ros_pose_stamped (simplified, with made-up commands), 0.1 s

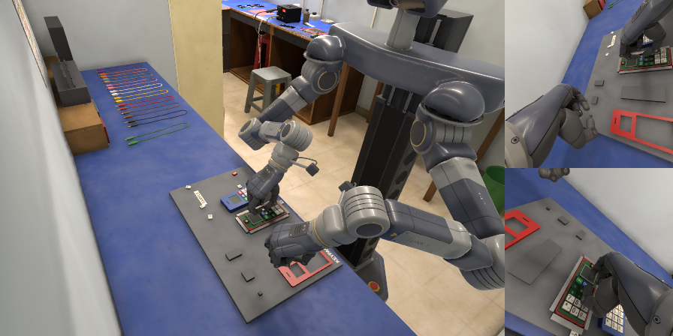R 427 0 34, -1 3 -100, 100 4 -1, 4, tips 17 33 106, 18 61 108, 6 43 73, -10 41 64, -22 40 57. L 505 204 104, 0 0 -100, -65 76 0, 7, tips 18 -31 106, 18 -63 107, 7 -43 74, -10 -40 66, -22 -39 60. Base. Camera 805 496 673, -44 -66 -61, -85 53 4
right_pose: {position: {x: 0.4269, y: -0.0003, z: 0.0343}, orientation: {x: -0.692, y: -0.722, z: -0.008, w: 0.017}}
right_gripper: {position: 0.0040}
right_thumb: {thumb_x: 0.0175, thumb_y: 0.0331, thumb_z: 0.1060}
right_index: {index_x: 0.0179, index_y: 0.0611, index_z: 0.1079}
right_middle: {middle_x: 0.0063, middle_y: 0.0431, middle_z: 0.0729}
right_ring: {ring_x: -0.0099, ring_y: 0.0410, ring_z: 0.0639}
right_little: {little_x: -0.0217, little_y: 0.0398, little_z: 0.0575}
left_pose: {position: {x: 0.5049, y: 0.2044, z: 0.1040}, orientation: {x: 0.343, y: -0.939, z: 0.001, w: 0.000}}
left_gripper: {position: 0.0067}
left_thumb: {thumb_x: 0.0175, thumb_y: -0.0313, thumb_z: 0.1064}
left_index: {index_x: 0.0183, index_y: -0.0626, index_z: 0.1075}
left_middle: {middle_x: 0.0066, middle_y: -0.0434, middle_z: 0.0741}
left_ring: {ring_x: -0.0101, ring_y: -0.0401, ring_z: 0.0660}
left_little: {little_x: -0.0216, little_y: -0.0386, little_z: 0.0597}
base: {forward: 0.0000, left: 0.0000, turn_left: 0.000}

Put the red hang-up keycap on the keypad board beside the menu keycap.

right_pose: {position: {x: 0.4232, y: -0.0378, z: 0.0368}, orientation: {x: -0.571, y: -0.821, z: -0.004, w: 0.014}}
right_gripper: {position: 0.0041}
right_index: {index_x: 0.0176, index_y: 0.0606, index_z: 0.1079}
right_middle: {middle_x: 0.0063, middle_y: 0.0432, middle_z: 0.0742}
right_ring: {ring_x: -0.0099, ring_y: 0.0407, ring_z: 0.0654}
right_little: {little_x: -0.0213, little_y: 0.0395, little_z: 0.0584}
left_pose: {position: {x: 0.5047, y: 0.2037, z: 0.1040}, orientation: {x: 0.343, y: -0.939, z: 0.000, w: 0.000}}
left_thumb: {thumb_x: 0.0175, thumb_y: -0.0313, thumb_z: 0.1070}
left_index: {index_x: 0.0183, index_y: -0.0626, index_z: 0.1074}
left_middle: {middle_x: 0.0066, middle_y: -0.0435, middle_z: 0.0743}
left_ring: {ring_x: -0.0102, ring_y: -0.0401, ring_z: 0.0658}
left_little: {little_x: -0.0211, little_y: -0.0388, little_z: 0.0590}
